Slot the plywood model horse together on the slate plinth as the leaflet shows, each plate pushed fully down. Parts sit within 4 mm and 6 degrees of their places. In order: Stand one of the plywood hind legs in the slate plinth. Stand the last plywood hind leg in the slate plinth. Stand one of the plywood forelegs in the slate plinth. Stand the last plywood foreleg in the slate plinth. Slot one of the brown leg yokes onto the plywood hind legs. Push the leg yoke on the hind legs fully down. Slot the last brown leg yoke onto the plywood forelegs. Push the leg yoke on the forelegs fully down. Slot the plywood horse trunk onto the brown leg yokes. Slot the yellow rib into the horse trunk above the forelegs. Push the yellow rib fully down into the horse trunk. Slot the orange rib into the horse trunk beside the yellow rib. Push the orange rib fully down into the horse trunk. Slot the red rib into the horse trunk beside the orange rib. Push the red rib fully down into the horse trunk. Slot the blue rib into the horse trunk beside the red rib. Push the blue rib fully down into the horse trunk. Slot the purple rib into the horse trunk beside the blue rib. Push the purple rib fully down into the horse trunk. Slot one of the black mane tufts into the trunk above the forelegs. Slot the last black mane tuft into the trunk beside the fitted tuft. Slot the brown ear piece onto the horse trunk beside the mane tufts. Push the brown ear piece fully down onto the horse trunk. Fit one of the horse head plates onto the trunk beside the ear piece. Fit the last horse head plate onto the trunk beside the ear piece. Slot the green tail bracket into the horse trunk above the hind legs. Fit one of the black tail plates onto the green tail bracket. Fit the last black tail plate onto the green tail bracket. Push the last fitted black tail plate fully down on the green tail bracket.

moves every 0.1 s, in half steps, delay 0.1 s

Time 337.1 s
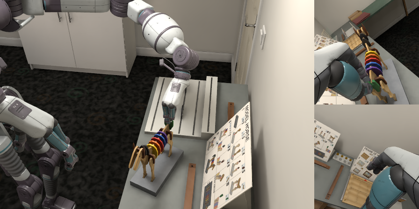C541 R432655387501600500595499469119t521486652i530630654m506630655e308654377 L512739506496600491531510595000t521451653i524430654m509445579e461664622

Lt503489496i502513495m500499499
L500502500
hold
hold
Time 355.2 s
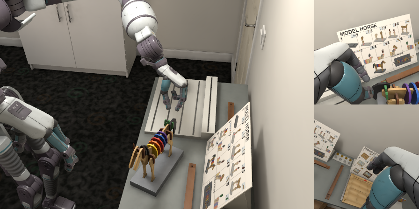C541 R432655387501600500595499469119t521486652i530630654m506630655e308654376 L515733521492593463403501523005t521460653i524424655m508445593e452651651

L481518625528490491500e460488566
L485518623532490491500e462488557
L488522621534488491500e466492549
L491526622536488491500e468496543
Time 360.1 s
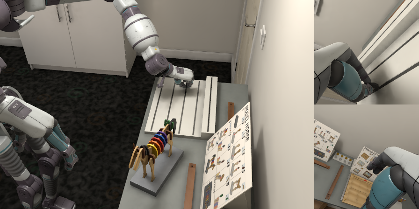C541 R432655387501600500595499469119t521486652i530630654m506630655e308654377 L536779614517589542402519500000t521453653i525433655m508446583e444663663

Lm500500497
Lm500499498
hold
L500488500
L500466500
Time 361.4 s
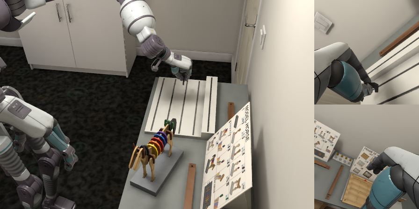C541 R432655387500600500595500469119t521486652i530630654m506630655e308654377 L530751592514596525401514505000t521453653i525433655m509445579e441650668

L472436385464514513500e504480494
L472438383464514513500e508484490
L472438381462514513500e509486486
L470444381462514513500e513492481
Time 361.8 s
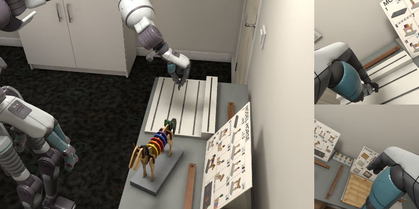C541 R432654387501600500595499469119t521486652i530630654m506630655e308654377 L525738568507600501401507512000t521453653i525433655m509445579e442646667

L472444381464514513500e515494477
L472448379466514513500e521498469
L471452377468512511500e525500461
L469460373470510511500e528502453
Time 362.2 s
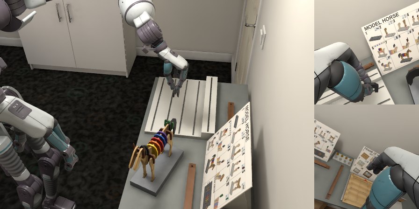C541 R432655387501600500595499469119t521486652i530630654m506630655e308654377 L518726543497597478402502520000t521453653i525433655m509445579e445645662

L469476377474508509500e530510447
L472504387480506507500e532520441
L479530415488504502500e526528449
L490546456e517530469
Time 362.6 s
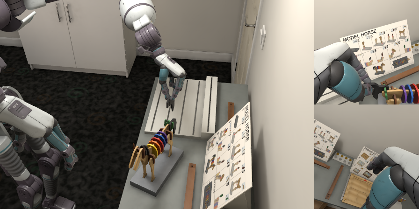C541 R432655387500600500595499469119t521486652i530630654m506630655e308654377 L512721518490592462403500526000t521453653i525433655m509445579e452646651

L500538488
L500522502t504484495m500499499
L500502502
hold
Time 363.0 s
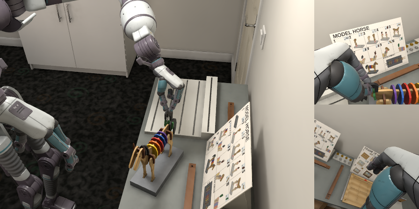C541 R433655387500600500595500469119t521486652i530630654m506630655e308654376 L511729512489591460404500526000t521453653i525433655m509445579e454651647

hold
hold
hold
L500504500498502498500
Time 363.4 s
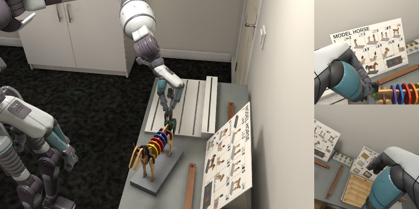C541 R432655387501600500595499469119t521486652i530630654m506630655e308654376 L510728512489591460404500526000t521453653i525433655m509444579e454651647

L498508498496506496500
L498512498
L500512498
L502514498
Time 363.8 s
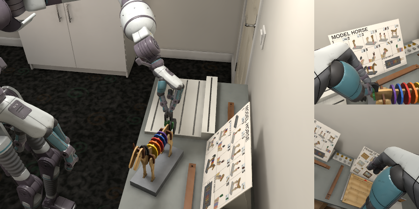C541 R432655387501600500595499469119t521486652i530630654m506630655e308654376 L510730512490591459404502529000t521453653i525433655m509444579e454652647

L500514500
L500512500
L500510500
L500512500
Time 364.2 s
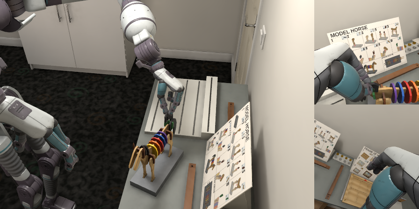C541 R432655387501600500595499469119t521486652i530630654m506630655e308654376 L510732512490591459404502529000t521453653i525433655m509444579e454654647

L500512500
L500514500
L500512500
L500512500
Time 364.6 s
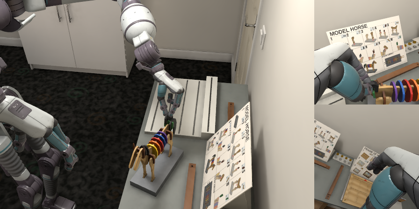C541 R432655387501600500595499469119t521486652i530630654m506630655e308654376 L510735511490591459404502529000t521453653i525433655m509444579e454655647

L500510500
L500510500
L500510500
hold
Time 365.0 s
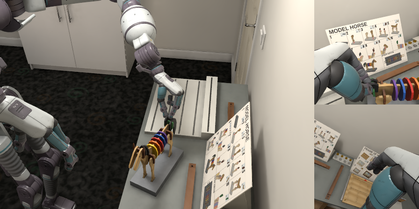C541 R432655387501600500595499469119t521486652i530630654m506630655e308654376 L510737511490590459404502529000t521453653i525433655m509444579e454657646

L500506500
L500504500
L500506500
hold
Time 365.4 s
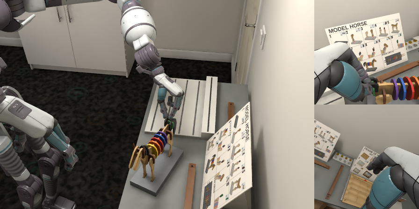C541 R432655387501600500595499469119t521486652i530630654m506630655e308654376 L510738511490590459404502529000t522453653i525433655m509444579e454658646

hold
hold
Lt500505500i500501500
Lt501503499i500501500
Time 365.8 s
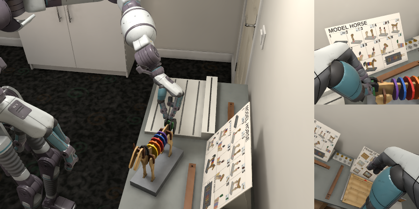C541 R432655387501600500595499469119t521486652i530630654m506630655e308654376 L510739511490590459404502529000t522453653i525433655m509444579e454658646

Lt502503499i500500499
Lt502503498i500499500
Lt501505499
Lt499507500
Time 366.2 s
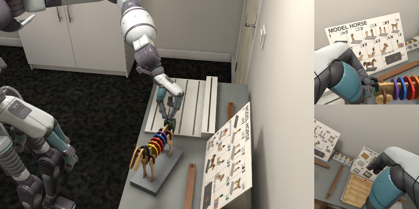C541 R432655387501600500595499469119t521486652i530630654m506630655e308654376 L510739511490590459404502529000t523458652i525433654m509444579e454658646

Lt498504501
Lt498501501
hold
hold
L500488500t500497501i499490500m499501511e500488502
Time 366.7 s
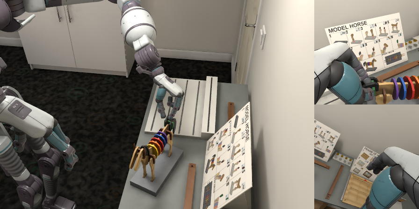C541 R432655387501600500595499469119t521486652i530630654m506630655e308654376 L510739511490590459404502529004t521463652i525433655m509444579e454658646

L498478500i498488500e498482504
L490474500i498489500e496482506
L480482501i500497500m500500503e496490508
L474492499i500501500m500500503e496498508
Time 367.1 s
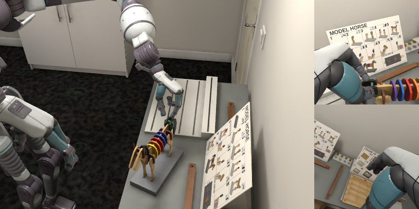C541 R432654387501600500595499469119t521486652i530630654m506630655e308654377 L509735512490590459404502529007t522460653i523422655m508445589e454655647

L476498499e496504508
L484500499i500502500m500500502e498502504
hold
hold
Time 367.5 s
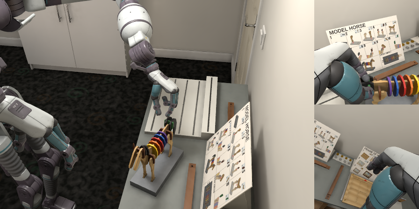C541 R432655387501600500595499469119t521486652i530630654m506630655e308654377 L505735512490590459404502529006t522460653i524424655m508445592e453655648

hold
hold
L500500500
L500502500
L500504500
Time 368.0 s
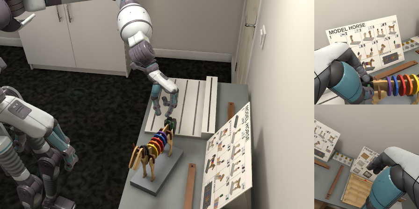C541 R432655387501600500595499469119t521486652i530630654m506630655e308654376 L505734511490590459404502529005t522460653i524424655m508445592e453655648

L500508500
L500510500
L500510500
L500508500
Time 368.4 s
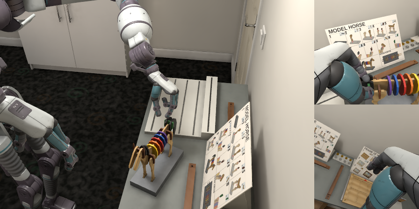C541 R432655387501600500595499469119t521486652i530630654m506630655e308654376 L505736511490590459404502529005t522460653i524424655m508445592e453656648

L500506500
L500506500
L500506500
L500500500
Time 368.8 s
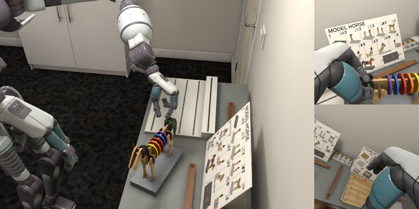C541 R432655387501600500595499469119t521486652i530630654m506630655e308654377 L505737511490590459404503529005t522460653i524425655m508445592e453657648

Li500498501
hold
hold
Li499499500
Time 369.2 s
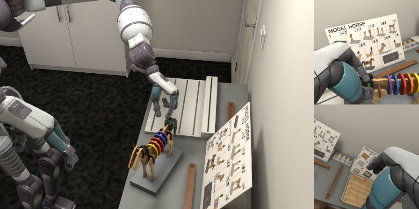C541 R432655387501600500595499469119t521486652i530630654m506630655e308654377 L505736511490590459404503529005t521460653i524424655m508445592e453657648

hold
L500492500t500502500i499497500
L500470498t500505500i499493500
L496438494t500509500i499490500
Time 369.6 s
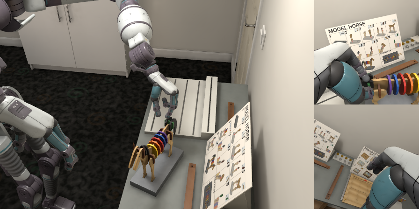C541 R432655387501600500595499469119t521486652i530630654m506630655e308654376 L505736511490590459404502529007t521461653i523422655m508445592e453657648

L487408486t500510500i499490500e500450502
L473390475e502440496
L456384460i499497500e505440484
L440390448502500502500e509444474
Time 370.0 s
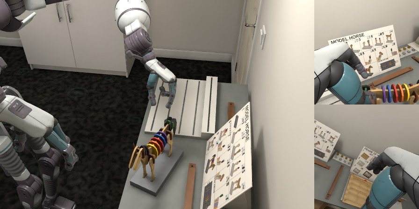C541 R432654387501600500595499469119t521486652i530630654m506630655e308654377 L502717508490590458404503529023t521471653i522412655m508445592e453648649

L428400441e515446463
L418412439e514450457
L404422442502500502500e514454453
L396426460e507454466
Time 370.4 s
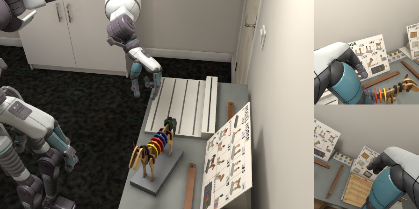C541 R432655387500600500595500469119t521486652i530630654m506630655e308654376 L486697496490591459404502528023t521472653i522411655m508445592e455638642

L388442496502498502500e496462494
L399460542e481474535
L429478591e461488583
L465498625502500502500e444506620
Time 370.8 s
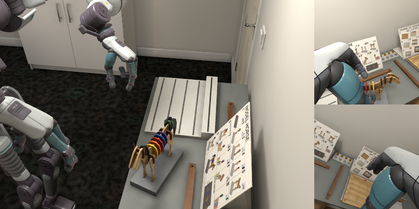C541 R432655387501600500595499469119t521486652i530630654m506630655e308654377 L465686498490591459404502527023t521472653i522411655m508445592e454630641

L491508640e427520637
L507512638e417528633
L515520632e409528627
L514530612502500504500
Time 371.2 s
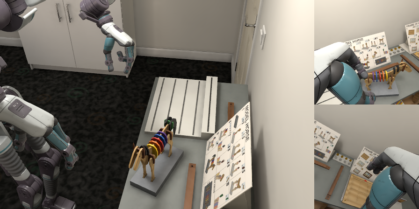C541 R432654388501600500595499469119t521486652i530630654m506630655e308654377 L463687525490591460404502527023t521472653i522411655m508445592e441633667

L513532578
R500500498 L510534544
L507520516
hold
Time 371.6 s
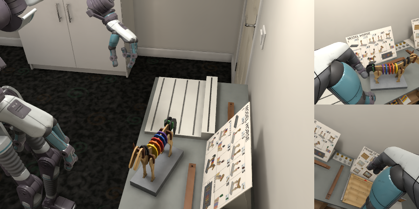C541 R432655387501600500595499469119t521486652i530630654m506630655e308654377 L465694539489591460404500527023t521472653i522411655m508445592e428639682

L500500498
hold
hold
hold
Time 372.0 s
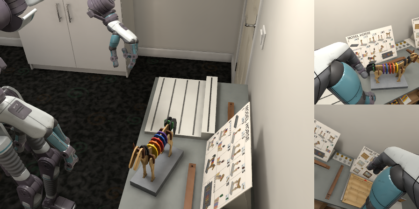C541 R432655387501600500595499469119t521486652i530630654m506630655e308654376 L465694539489591460404500527023t521472653i522411655m508445592e428639683

hold
hold
L500500500
hold
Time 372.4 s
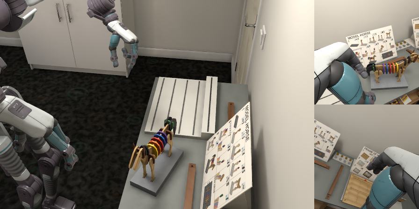C541 R432655387501600500595499469119t521486652i530630654m506630655e308654377 L466694539489591460404500527023t521472653i522411655m508445592e428639683

hold
hold
hold
hold
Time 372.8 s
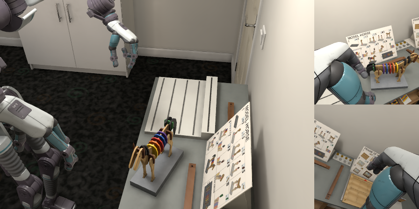C541 R432655387501600500595499469119t521486652i530630654m506630655e308654377 L465694539489591460404500527023t521472653i522411655m508445592e428639683

hold
hold
hold
hold
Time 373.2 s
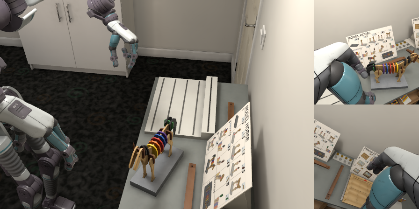C541 R432655387501600500595499469119t521486652i530630654m506630655e308654377 L465694539489591460404500527023t521472653i522411655m508445592e428639683

done
